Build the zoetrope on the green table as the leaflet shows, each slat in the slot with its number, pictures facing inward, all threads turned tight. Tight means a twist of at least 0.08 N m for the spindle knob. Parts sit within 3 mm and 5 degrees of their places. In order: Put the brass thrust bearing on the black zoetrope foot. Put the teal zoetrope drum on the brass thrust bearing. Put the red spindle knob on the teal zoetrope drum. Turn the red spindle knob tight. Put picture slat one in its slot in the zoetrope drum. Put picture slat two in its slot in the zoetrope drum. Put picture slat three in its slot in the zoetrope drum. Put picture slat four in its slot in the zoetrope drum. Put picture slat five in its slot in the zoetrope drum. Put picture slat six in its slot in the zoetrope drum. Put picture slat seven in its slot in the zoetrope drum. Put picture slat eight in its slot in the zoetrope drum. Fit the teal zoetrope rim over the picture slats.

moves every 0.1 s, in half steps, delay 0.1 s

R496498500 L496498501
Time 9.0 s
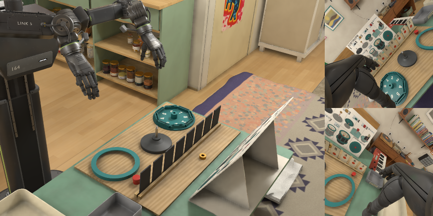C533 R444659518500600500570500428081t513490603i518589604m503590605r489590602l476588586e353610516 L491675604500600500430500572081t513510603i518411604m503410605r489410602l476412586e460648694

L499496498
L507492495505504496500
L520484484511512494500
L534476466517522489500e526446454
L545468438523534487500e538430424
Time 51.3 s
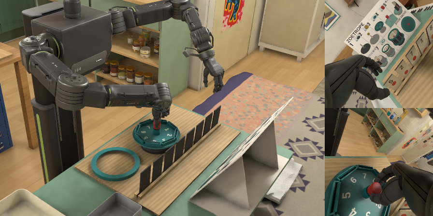C533 R500714554500600500502500600024t512521604i520557605m505557605r492534554l482533548e434655507 L552693590500600500436500577040t513487605i520435606m505435606r491466555l482467550e519641682

R497500500497550500500t501511497i499496499m500494498l501500498e473478480
R497500500497594500500t501508499i500498500m500496499r500500498
R497500500497626500500r500500498l501500498e449424470
R498500501500636497500t500509498i500497499m500495499r500500498l500500498e469378495
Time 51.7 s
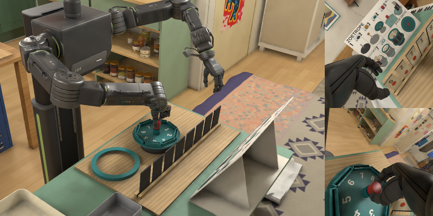C533 R500714554499600497539503592024t513521604i520558605m506557605r492534552l483533546e429650503 L552693590500600500436500577040t513487605i520435606m505435606r491466555l482467550e519641682

R498500501504622495500t500511497i499496499r500500498
R496498501505600497500i499496499r500500498l500500498
R494498502506580498500t500512497r500500498e517406542
R494500502504570499500r500501498l500501499
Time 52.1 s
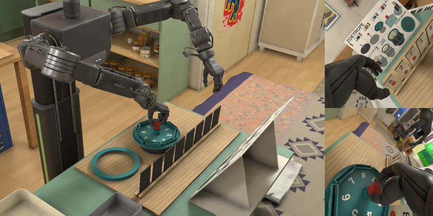C533 R500714554500600498584501554023t512521604i520557605m506556605r492534549l482533544e429628508 L552693590500600500436500577040t513487605i520435606m505435606r491466555l482467550e519641681

R494500502503580500500m499495498l500501499
R497500500502606499500
R499498498500630497500e525564497
R500498500499648496500t504510498m500493498r499501499l500501499e557546529
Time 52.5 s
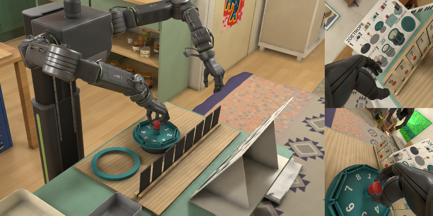C533 R500714555498600500600502507023t511522604i520558605m505558605r492535548l482534543e429634506 L552693590500600500436500577040t513487605i520435606m505435606r491466555l482467550e519641682

R500498500498654497500e583504566
R498498501498656497500e599472599
R498498501496656498500e602446628
R498498501494656499500e595440646
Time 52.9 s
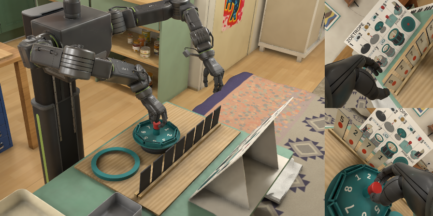C533 R500714555500600502573501431023t512521604i520557605m505557605r491535547l482535543e442632518 L552693590500600500436500577040t513487605i520435606m505435606r491466555l482467550e519641681

R497498500496656501500e582454645
R497498500496656501500e568466643
R498498501497636500500t501506499i500498500m500497500e551480621
R498498501497592500500t500501500i500501500m500499500
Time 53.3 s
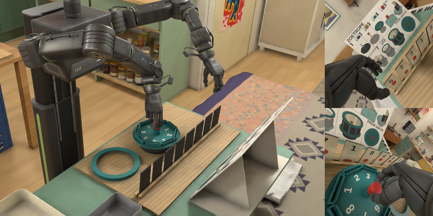C533 R500714554500600500508500400023t512520604i520557605m505556605r491535547l482535543e451626534 L552693591500600500436500577040t513487605i520435606m505435606r491466555l482467550e519641681

Rt500499500m500501500
R496500501t501499500i500502500m500502499
R496500501501486502500t501498500i500503500m500502500
R496500501501438502500t501498500i500503500m500503500e485508454
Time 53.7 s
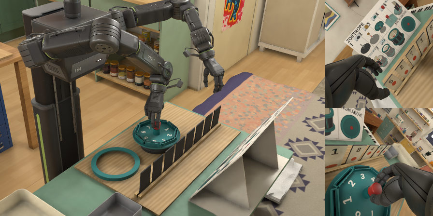C533 R500714554500600499480499402028t511518604i520559605m505559605r491535547l482535543e455625544 L552693590500600500436500577040t513487605i520435606m505435606r491466555l482467550e519641681

R496500501501392502500t501497500m500503500e468508420
R496498501500364500500m500503500r500500501l500500501
R496498501502350499500i500502500r500500503l500499503e441498399
R495498503502346499500r500499503e428522380
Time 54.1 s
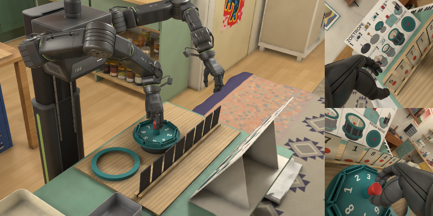C533 R500714554500600500532500405033t512516604i520561605m505562605r491535548l482535543e451625535 L552693590500600500436500577040t513487605i520435606m505435606r491466555l482467550e519641681

R495498503500344500500m500501500r500499505l501498504e414544367
R497498502500346500500r500499504l500499502
R494498499500346500500r500499504
R494500499502344499500l500500501e422518428
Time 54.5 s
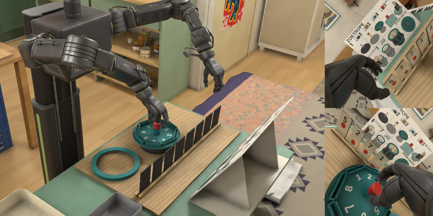C533 R500714555499600499592501460035t512515604i520563605m505563605r491534553l482533547e440628517 L552693590500600500436500577040t513487605i520435606m505435606r491466555l482467550e519641681

R493498500502358499500r500500502e443496457
R497496500502386496500l501500501
R499496498504416495500l501500501e501454522
R503494498502436496500l500500501e510464525
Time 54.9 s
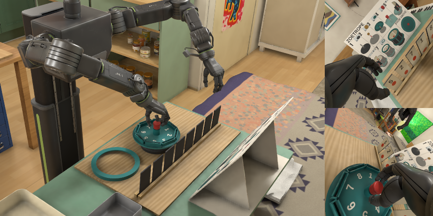C533 R499715555499600499593502537035t512515604i520563605m505563605r491534555l482533548e430626510 L552693590500600500436500577040t513487605i520435606m505435606r491466555l482467550e519641682

R504494499502444496500l500500501
R504496499500446497500l500500501
R500498500502428499500e467640433
R495500496501402502500
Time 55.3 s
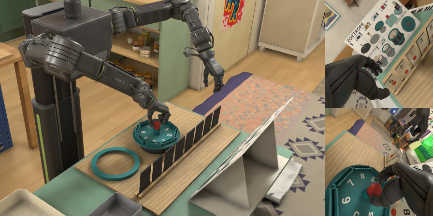C533 R500714555500600498580501560035t512515604i520563605m505563605r491534555l482533549e430627509 L552693591500600500436500577040t513487605i520435606m505435606r491466555l482467550e519641682

R494500495501376502500t501505500i500496500m500495500l500500501
R493498497503358500500
R495496503504372499500e556578534
R496496505506414498500t500504500i500501500
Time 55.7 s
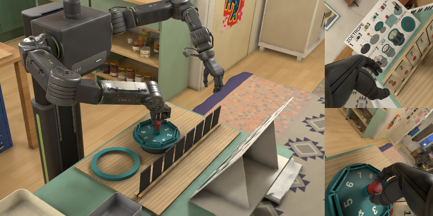C533 R500714554500600498521502598027t513520604i520560605m505559605r491534555l482533550e431653505 L552693590500600500436500577040t513487605i520435606m505435606r491466555l482467550e519641682

R497498502504456499500t500504500m500501500
R496498501t500501500i500500501m500499500
Rt500506498i500497499m500497499r500500499l501500499
Rt500510497i499494499m500495498r500500497l501500498
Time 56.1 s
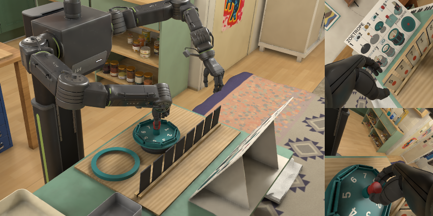C533 R500714554500600500502500600027t513520605i520561606m505559605r491534555l482533550e434655507 L552693590500600500436500577040t513487605i520435606m505435606r491466555l482467550e519641682

Rt500512497i499494499m500495498
R498500501497526500500m500495499l501500498
R497500500497570500500r500500498l501500498e463474475 Le502500496
R497500500497610500500r500500498
R497500500499634498500r500500498l500500498e454412476
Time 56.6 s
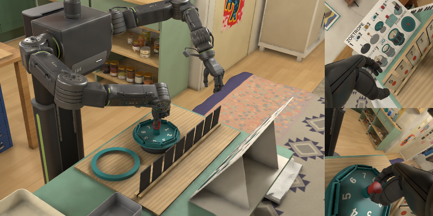C533 R500714554500600498520502598024t513521604i519558605m505557605r492534552l483533547e430652504 L552693590500600500436500577040t513487605i520435606m505435606r491466555l482467550e519641682

R498500501502632496500r500500498l500500498e480370507
R498498501504612495500
R496498501505590497500r500501498l500500498e521370551
R496498501504576499500e513434530
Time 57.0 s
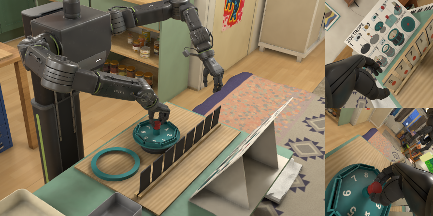C533 R500714554500600497573502568024t513521604i520557605m505557605r492534550l482533545e428637504 L552693590500600500436500577040t513487605i520435606m505435606r491466555l482467550e519641682

R496500501503574500500
R496500501502594499500r500501498l500501499
R497498500500620497500e515564490
R499498498499642496500t503510498i500496499m500494498
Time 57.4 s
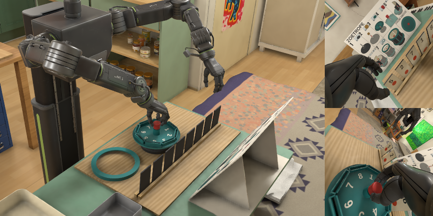C533 R500714555498600499595502532023t511522604i519558605m505558605r492535548l482533544e428630507 L552693590500600500436500577040t513487605i520435606m505435606r491466555l482467550e519641681

R500498500499652496500e572530547
R500498500499656496500e593488584
R500498500498656497500e604452620
R498498501496656498500e601434644
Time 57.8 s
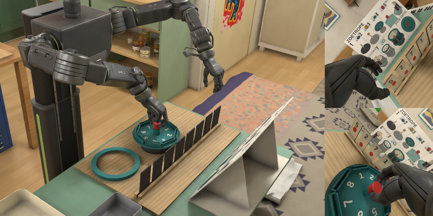C533 R500714555499600501585502448024t513522604i520558605m505558605r492535547l482534543e440634515 L552693590500600500436500577040t513487605i520435606m505435606r491466555l482467550e519641681

R497498500494656499500e588446646
R497498500496658501500e575460645
R497498500496652501500t501509498i499497499m500496499r500501500l500501500e561472638
R498496501497616500500t500504500i500499500m500499500e540482606
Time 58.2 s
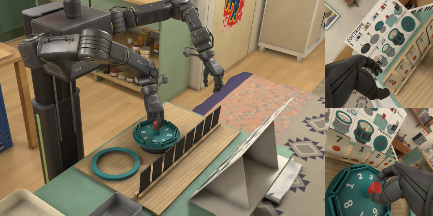C533 R500714554500600501529500404024t513521604i520557605m505557605r492535547l482534543e450627532 L552693591500600500436500577040t513487605i520435606m505435606r491466555l482467550e519641681

R498498501497570500500t500501500i500501500m500501500r500499500l500499500
Rt501499500i500502500m500502500r500499500l500499500
R496498501501506502500t501499500i500503500m500502500
R496498501501460502500t501498500i500503500m500503500e492502474
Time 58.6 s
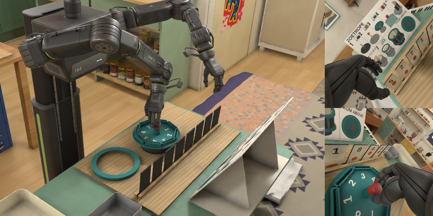C533 R500714554500600499479499402026t511519605i520558605m505558605r492535547l482534543e455625545 L552693590500600500436500577040t513487605i520435606m505435606r491466555l482467550e519641681

R496500501501412502500t501497500i500503500m500503500e476510431
R496500501500374500500
R497498502500356500500r500500501l500500501
R495498503502348499500i500501500m500501500r500499503l501499502e436508391
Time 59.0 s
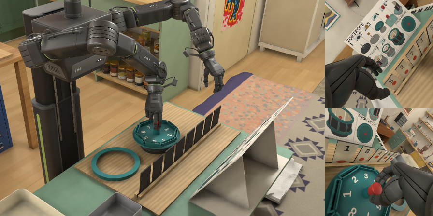C533 R500714554500600499523499403033t512516605i520562605m505562605r492535547l481534543e450624534 L552693590500600500436500577040t513487605i520435606m505435606r491466555l482467550e519641681

R495498503501346502500m500501500l501499504e419540364
R495498503501346502500
R497498500502346499500r500501504
R496498498502344499500r500500503l500500501e415520413
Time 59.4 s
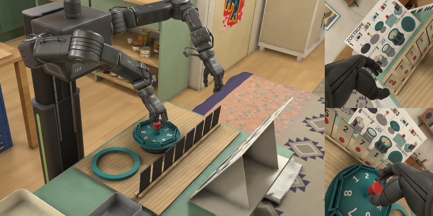C533 R500714555498600499587501450034t512516605i520562605m505563605r492534551l482533547e438628516 L552693590500600500436500577040t513487605i520435606m505435606r491466555l482467550e519641682

R493500500502348499500r500500503l500500501e429510437
R494498499502370499500l500500501
R497496500503400498500r500500502l500500501e487466506
R500494497504426495500l500500501e504456524
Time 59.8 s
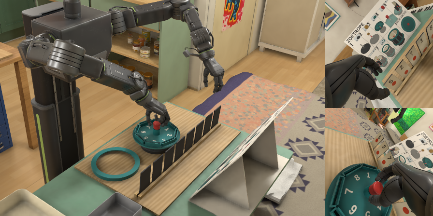C533 R499715555498600498596503526034t513516605i520562605m505563605r492534554l482533548e430627510 L552693590500600500436500577040t513487605i520435606m505435606r491466555l482467550e519641682

R504494499502440496500l500500501e502490506
R504496499502446496500l500500501
R503498500502438499500l500500502e473614441
R499498498500412500500
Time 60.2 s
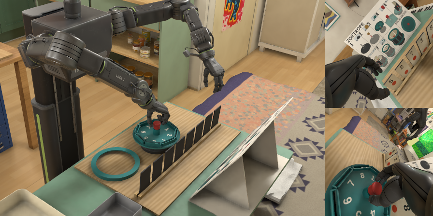C533 R500714555500600498582501557034t512516605i520562605m505563605r492534555l482533549e429630508 L552693591500600500436500577040t513487605i520435606m505435606r491466555l482467550e519641682

R494498495501386502500t500504500i500498500m500497500
R492498496503364500500t500501500i500496500m500495500
R493498500506362501500
R495496503507396500500i500496500m500495500
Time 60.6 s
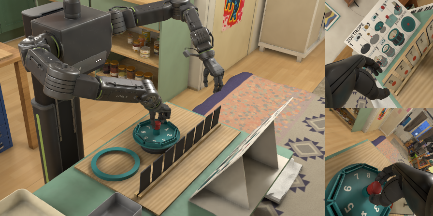C533 R500714554499600497546503589030t513518605i520561605m505560605r492534555l482533550e428648503 L552693590500600500436500577040t513487605i520435606m505435606r491466555l482467550e519641682

Rt500503500i500500501m500499500
R497498502502474499500t501508499i500499500m500498499r500500499l501500499
Rt501512497i500497499m500497498r500500497l501500498
Rt501514497i499494498m500495498
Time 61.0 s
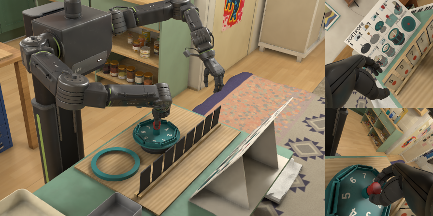C533 R500714555500600500502500600026t513520605i520559605m505557605r492534555l482533550e434656507 L552693590500600500436500577040t513487605i520435606m505435606r491466555l482467550e519641682

Rt501512497m500494499l501500498
R498498501500512500500r500500498l501500498
R497500500500552500500r500500498e472478478
R497500500499596498500r500500498l500500498
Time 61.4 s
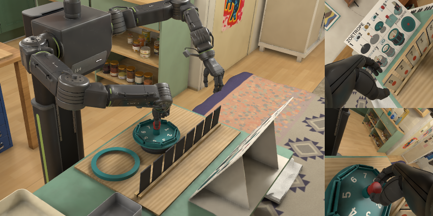C533 R500714555500600499502501600023t513521604i519557605m505556605r492534552l483533548e434655507 L552693590500600500436500577040t513487605i520435606m505435606r491466555l482467550e519641682

R497500500499626498500r500500498l500500498
R498500501500636497500e468382493
R498498501502620496500m500495498r499500498l500500498
R496498501505600497500
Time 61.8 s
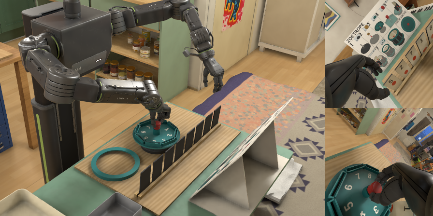C533 R500714554499600497563503577023t514521604i519557604m505556605r492534550l483533545e427639504 L552693590500600500436500577040t513487605i520435606m505435606r491466555l482467550e519641682

R494498502504580499500e517402542
R494498502504570499500t499512498i500497500r500501499l500501499e504472512
R494500502503580500500
R496500501500606497500
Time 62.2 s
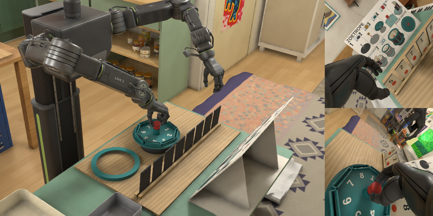C533 R500714555499600499589501546023t512521604i519557605m505556605r491534548l482533544e429628508 L552693590500600500436500577040t513487605i520435606m505435606r491466555l482467550e519641681

R499498498500632497500e525564497
R500498500499648496500t503509498i499495499m500492498r500501499l500501499e557544529
R501498502499654496500e583504566
R500498500498656497500e599472599
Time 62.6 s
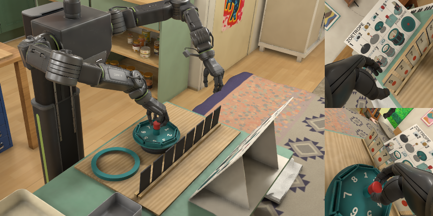C533 R500714555498600500597502477023t512522604i520558605m505558605r492535547l482534543e434636509 L552693590500600500436500577040t513487605i520435606m505435606r491466555l482467550e519641682

R498500501496656498500e602446628
R497498500497658500500t503511497i500496499m500494498r500501500e596442643
R497498500496658501500e582452645
R497498500496658501500e568464643
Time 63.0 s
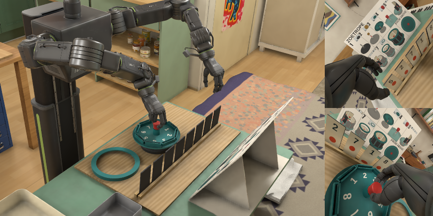C533 R500714554500600501557501418023t512521604i520557605m505557605r492536547l482535543e446630523 L552693590500600500436500577040t513487605i520435606m505435606r491466555l482467550e519641681

R497498502497636500500t501507499i500499500m500497499e551476625
R497498502497592500500t500501500i499500500m500500501
Rt500499500i500501500m500501500r500499500
Ri500502500m500502500
